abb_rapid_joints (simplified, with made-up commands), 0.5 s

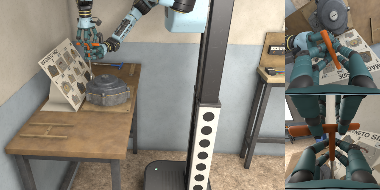R joints 57 44 -104 83 46 40 106, 518 -47 1091, 45 89 1, 89 -45 -1, 0, tips 18 -7 130, 19 6 131, -19 8 130, -19 -6 131. L joints 104 -8 -122 60 -60 70 123, 510 -59 1147, 0 1 -100, 43 91 0, 10, tips 19 6 130, 19 -21 130, -19 -7 130, -19 20 130. Torso joints 924. Base. Camera 157 1165 1520, 5 -88 -47, -100 -6 0
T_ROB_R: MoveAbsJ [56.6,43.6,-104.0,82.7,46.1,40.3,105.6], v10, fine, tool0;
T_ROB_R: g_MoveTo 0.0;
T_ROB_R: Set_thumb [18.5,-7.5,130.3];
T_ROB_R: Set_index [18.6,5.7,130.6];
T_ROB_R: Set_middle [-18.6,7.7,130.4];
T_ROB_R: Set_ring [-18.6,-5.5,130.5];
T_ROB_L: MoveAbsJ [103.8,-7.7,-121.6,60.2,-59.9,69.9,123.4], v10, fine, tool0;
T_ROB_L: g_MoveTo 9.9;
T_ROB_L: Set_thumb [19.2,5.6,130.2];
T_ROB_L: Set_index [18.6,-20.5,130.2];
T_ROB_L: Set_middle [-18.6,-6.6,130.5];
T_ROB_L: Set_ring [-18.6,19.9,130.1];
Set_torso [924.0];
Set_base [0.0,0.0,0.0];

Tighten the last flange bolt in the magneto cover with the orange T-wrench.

T_ROB_R: Set_thumb [18.0,-5.6,129.7];
T_ROB_R: Set_index [18.6,1.7,128.5];
T_ROB_R: Set_middle [-18.6,4.4,129.1];
T_ROB_R: Set_ring [-18.6,-2.1,128.9];
T_ROB_L: MoveAbsJ [99.8,-5.2,-114.7,60.5,-68.1,73.3,53.8], v60, fine, tool0;
T_ROB_L: g_MoveTo 0.0;
T_ROB_L: Set_thumb [19.0,-8.5,123.1];
T_ROB_L: Set_index [18.6,1.1,122.1];
T_ROB_L: Set_middle [-18.6,14.8,117.9];
T_ROB_L: Set_ring [-18.6,-1.0,121.6];
Set_base [-0.1,0.0,0.0];
